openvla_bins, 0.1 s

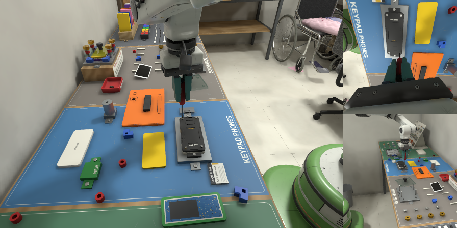R 29 -51 561, 4 79 61, -97 18 -17, 15. Base. Camera 1208, -4 -79 -61

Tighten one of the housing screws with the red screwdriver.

128 128 128 130 160 152 0 128 128 128
